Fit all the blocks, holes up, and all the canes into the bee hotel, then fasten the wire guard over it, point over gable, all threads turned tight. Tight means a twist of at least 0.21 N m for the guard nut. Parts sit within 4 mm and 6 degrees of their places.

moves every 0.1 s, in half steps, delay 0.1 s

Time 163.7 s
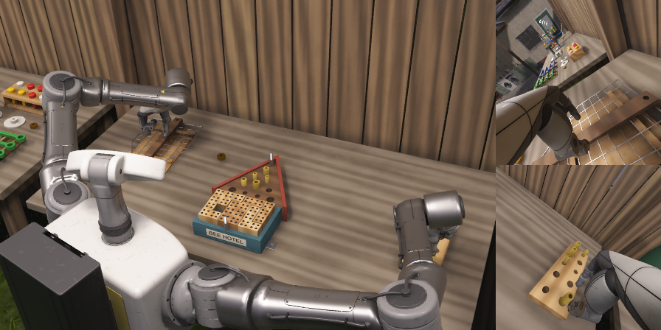C536 R600774528500600500544500590018t515527634i516574635m506548580r489543571e555715423 L410780674500600500595500468025t514478634i517421636m506453580r489456571e358713623

R497536499
R499526498t501504500i500496500e505504509
R499514498i500496500e504498509
Rt500503500i500496500
Rt500503500i500496500
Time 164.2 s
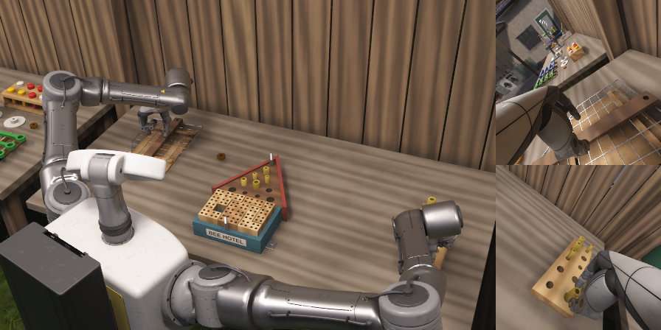C536 R600782528499600500544500590009t516533634i517569635m506547580r489543571e556716424 L410780674500600500595500468025t514478634i517421636m506453580r489456571e358713623

R497498499t500503500i500495500
Rt500503500i500495500
Rt500506498i501493498m500500499
Rt502519493i503482492m501500497r500500497
Rt504531487i506471486
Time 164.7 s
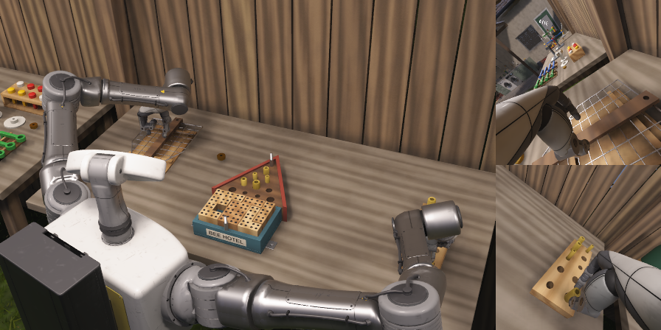C536 R600782528500600500544500590005t516535634i517565636m506547580r489543571e556716424 L410780674500600500595500468025t514478634i517421636m506453580r489456571e358713623

R497494499t504533485i506469484m500500497r500500497
R497474499t503533486m500500497r500500497
R496450501t503532486m500500497r500500497
R483426511t504532486m500500497r500500497
R465416522t504532485m500500497r500501497
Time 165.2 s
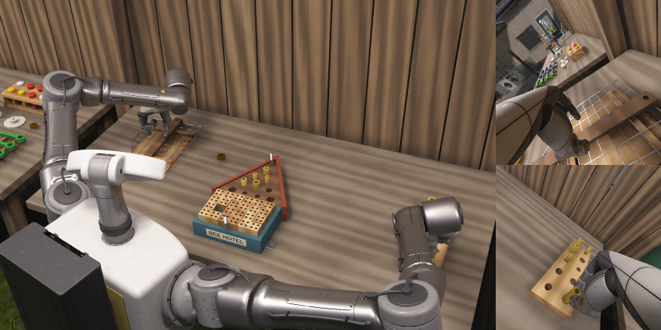C536 R600777528500600500544500590003t516537634i518564635m507548575r489544566e555715423 L410780674500600500595500468025t514478634i517421636m506453580r489456571e358713623

R441430542t503532485m500500497r500501497
R421456556t503532485m500500497r500501497
R409478565t503531486m500500497
R407488565t503531486m500500497r500501498
R406496563t503531486m500501497e517494556
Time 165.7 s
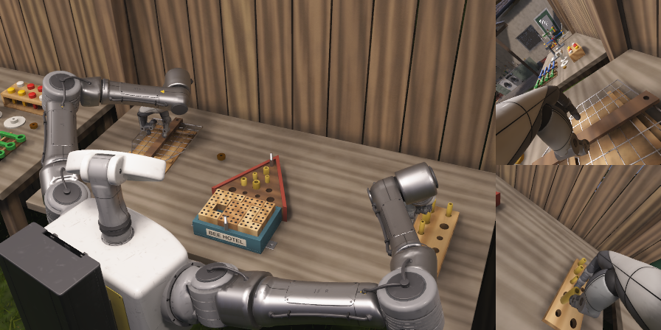C536 R584763539500600500544500590003t516537633i518564635m507548571r489545562e557712428 L410780674500600500595500468025t514478634i517421636m506453580r489456571e358713623

R405496564t503531486r499502499
R405496564t504532486
R407496565t504532486
R407496565t504531486
R407496565t504531485
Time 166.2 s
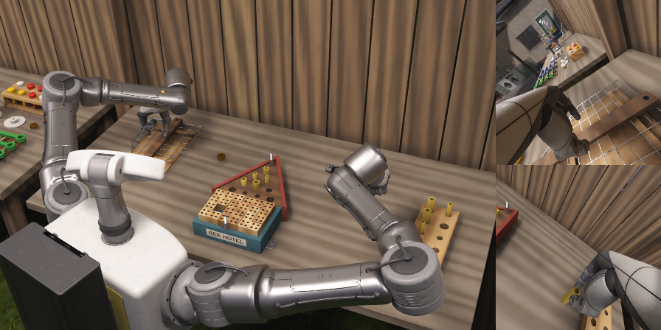C536 R560762556500600500544500590003t516537633i518564635m507549568r488547560e561712444 L410780674500600500595500468025t514478634i517421636m506453580r489456571e358713623

R406498563502500499500t504531486e506496594
R405496564t504532486e501492598
R405496564t504531486e496496602
R407496565t504531486e489498607
R409498565t504531486e483496607
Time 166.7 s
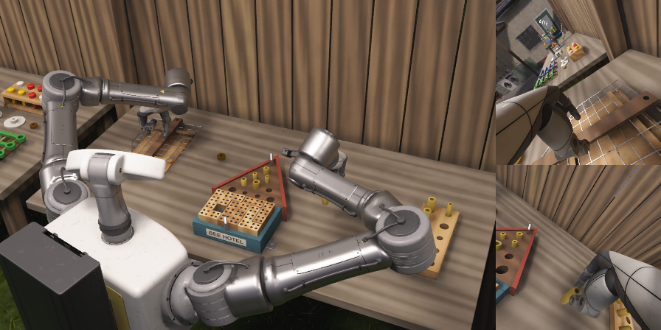C536 R535761574500600501544499590003t516537633i518564635m507549568r488547560e562710468 L410781674500600500595500468025t514478634i517421636m506453580r489456571e358713623

R408496563t504531486e475494608
R406496563t504531486e470496606
R408500563t504531486e462498604
R413512559t504531486e460506598
R423524551t504531486e462514587
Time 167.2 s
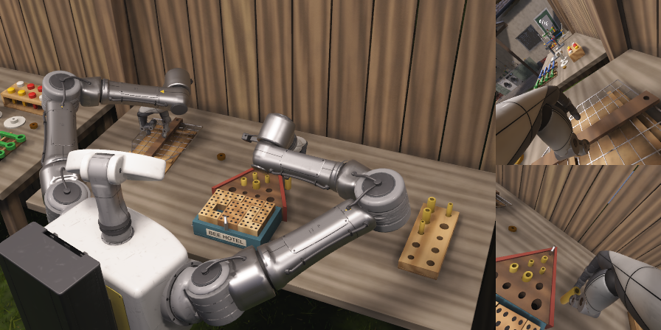C536 R511761591500600500544500590003t516537633i518564635m507549568r488547560e555709496 L410781674500600500595500468025t514478634i517421636m506453580r489456571e358713623

R448532533t504531486
R476530516t504531486
R494520502t504531486
Rt504532486
R500500496502500499500t504532486
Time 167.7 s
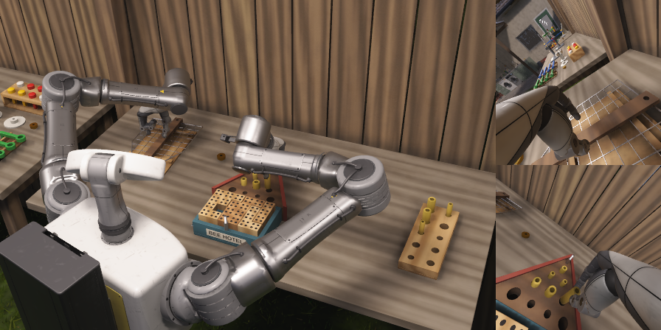C536 R500768599500600501544499590003t516537633i518564635m507549568r488547560e549712509 L410781674500600500595500468025t514478634i517421636m506453580r489456571e358713623

Rt504531486
Rt504531486
Rt504532486
Rt504532486
R502496495t504532486
R504496494t504532486
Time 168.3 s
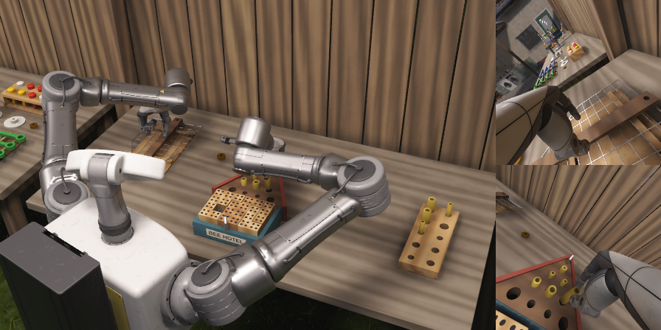C536 R500769599501600501544499590003t516537633i518564635m507549568r488547560e549712509 L410781674500600500595500468025t514478634i517421636m506453580r489456571e358713623

Rt504532486
Rt504532486
Rt504532486
Rt504532486
R501502497t504532486
R502508499501500502500t504532486
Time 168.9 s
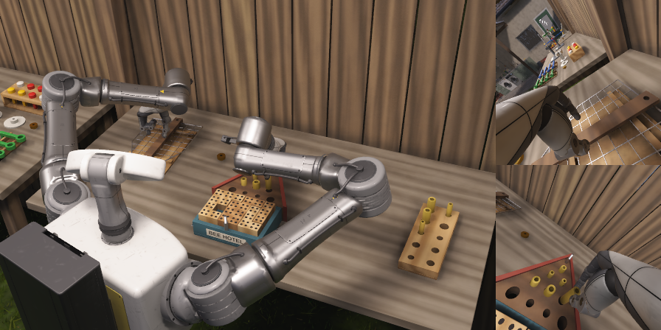C536 R500768599501600501544499590003t516537633i518564635m507549568r488547560e550712509 L410781674500600500595500468025t514478634i517421636m506453580r489456571e358713623

R504516500499500503500t504532486
R502518499t504532486
R501514497t504532486
Rt504532486
Rt504532486
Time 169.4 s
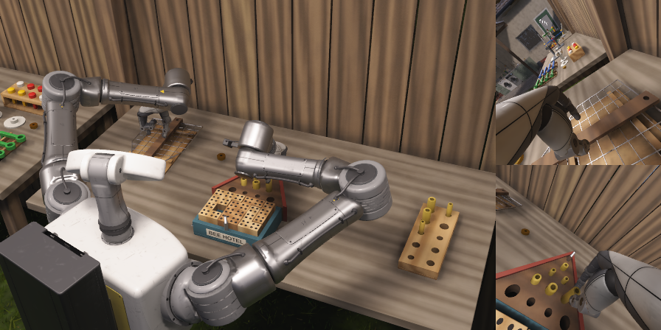C536 R500772599500600500544500590003t516537633i518564635m507549568r488547560e550715509 L410781674500600500595500468025t514478634i517421636m506453580r489456571e358713623

Rt504532486
Rt504532486
R499512498t504532486
R499534498t504532486
R501546497t502517494i502483494
R501540497t500501500i500499500
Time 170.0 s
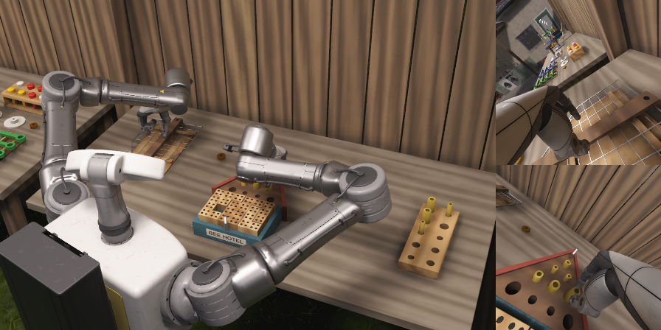C536 R501778599500600500544500590003t516537634i517564635m507549568r488547560e551719510 L410781674500600500595500468025t514478634i517421636m506453580r489456571e358713623

R499526496t500499500i500501500
hold
Rt500500499i500500499
R501500497t500499500i500501500
R501488497t499495500i500504500m500500501e499488498
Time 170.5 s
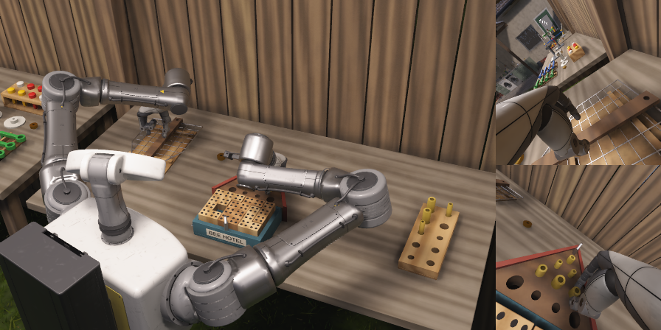C536 R500782599500600500544500590007t516535634i517567635m507549568r488547560e551722511 L410781674500600500595500468025t514478634i517421636m506453580r489456571e358713623

R501464497t499493500i500507500m500501504r500498505
R509444495500498500500t499495500i499506500m500498507r500499505
R524438489500496500500t499495500i499506500m500500506r500499506
R550450481500492500500m500499506r501499505
R581470471500488500500m500500502r501498505
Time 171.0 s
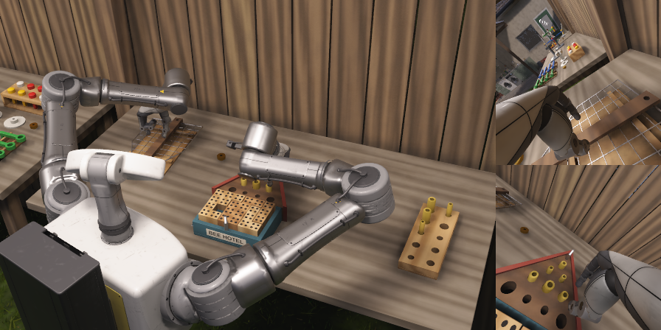C536 R504771598500600500542500591018t515527634i516575635m507548575r489545566e551715507 L410781674500600500595500468025t514478634i517421636m506453580r489456571e358713623

R602488465501486502500m500500502e538504415
R610494463501486502500m500500502r500499502e535506412
R608496463500486500500e528504417
R607496466500484500500m499500502e521502421
R607496466500484500500
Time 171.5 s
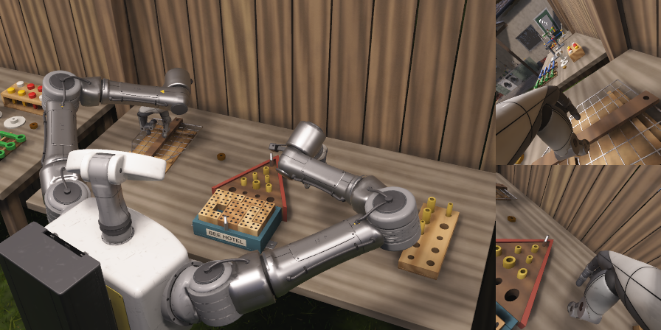C536 R530768590499600500530500595020t515526634i516576635m507548578r489543571e560715486 L410781674500600500595500468025t514478634i517421636m506453580r489456571e358713623

R609496465502486499500m500500502
R608494463501486497500m500499501
R608496463499484498500
R608496463500484500500
R606496464500484500500
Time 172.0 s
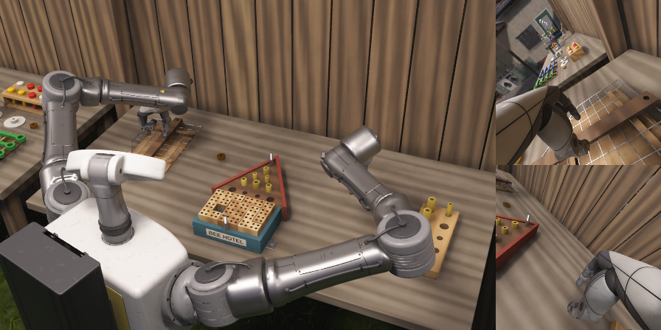C536 R561768581499600500515500599020t515526634i516576635m507547580r489543571e564716466 L410781674500600500595500468025t514478634i517421636m506453580r489456571e358713623

R606496464499486498500e502504482
R607494466499486498500e501504491
R607494466499484498500e503512501
R606498464499484498500e504518511
R602506465499484498500e503522520
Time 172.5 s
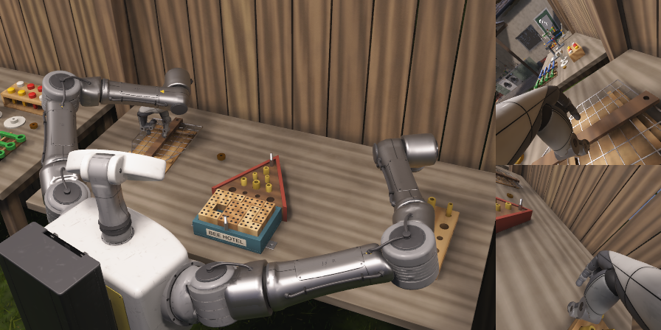C536 R587767573499600500503500600020t515526634i516576635m507547580r489543571e564718463 L410780674500600500595500468025t514478634i517421636m506453580r489456571e358713623

R595518468499486498500e504528528
R572526477499488498500e502528529
R541532484
R514524492
R503512497
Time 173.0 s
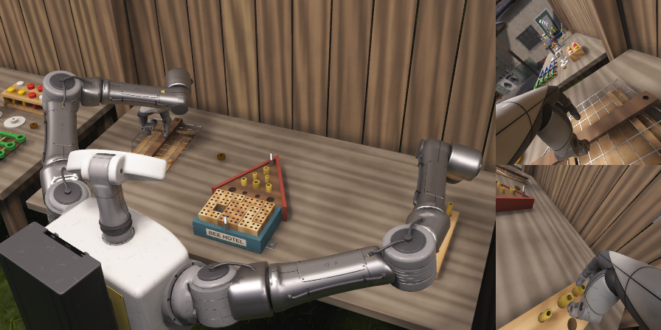C536 R606773567499600500493500600020t515526634i516576635m507547580r489543571e565723467 L410781674500600500595500468025t514478634i517421636m506453580r489456571e358713623

hold
hold
hold
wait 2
R496496500
R494496500
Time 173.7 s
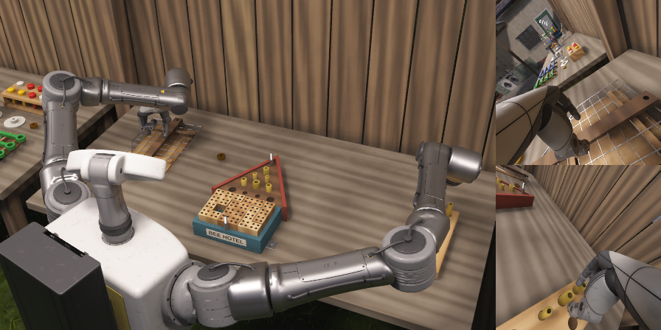C536 R606774567500600500493500600020t515526634i516576635m507547580r489543571e565724467 L410781674500600500595500468025t514478634i517421636m506453580r489456571e358713623

hold
hold
R499498498
R499502498
R497516499t501504500i500496500
R497530499
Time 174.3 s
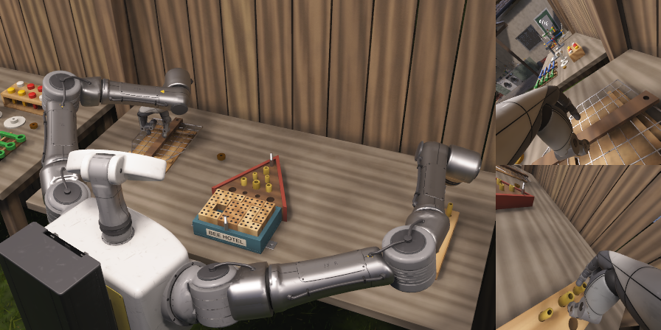C536 R605775567500600500493500600020t515526634i516576635m507547580r489543571e565724467 L410781674500600500595500468025t514478634i517421636m506453580r489456571e358713623

R497534499i500496500
R499530498t501503500i500496500
R497516497502498499500i499496500
Ri500496500
Rt500502501i500496500
